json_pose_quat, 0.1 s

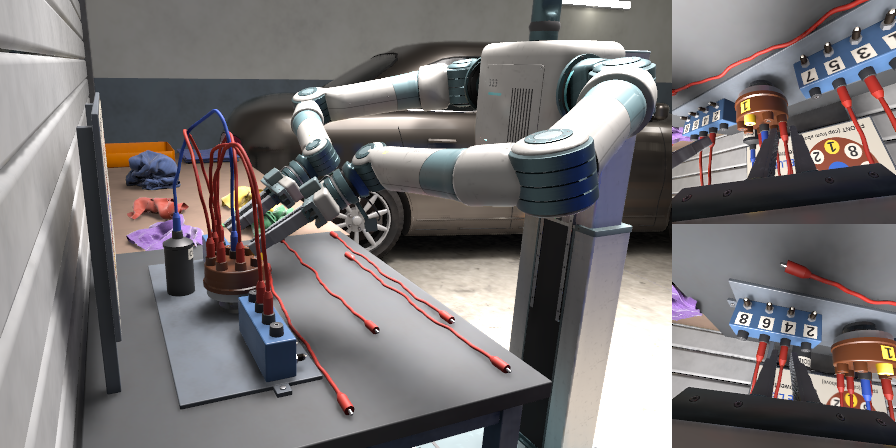R 725 -171 121, 82 1 -57, -3 100 -3, 22. L 726 60 152, 77 -29 -57, 37 93 3, 22. Base. Camera 964 982 471, -38 -88 -28, -92 39 2
{"right": {"position": [0.725, -0.171, 0.121], "rotation": [0.466, -0.020, 0.885, -0.007], "gripper": 0.022}, "left": {"position": [0.726, 0.060, 0.152], "rotation": [0.459, 0.171, 0.869, -0.074], "gripper": 0.022}, "base": [0.000, 0.000, 0.000]}

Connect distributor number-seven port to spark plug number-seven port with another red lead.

{"right": {"position": [0.694, -0.170, 0.135], "rotation": [0.416, -0.095, 0.904, -0.030]}, "left": {"position": [0.689, 0.079, 0.167], "rotation": [0.401, 0.233, 0.885, -0.046]}}
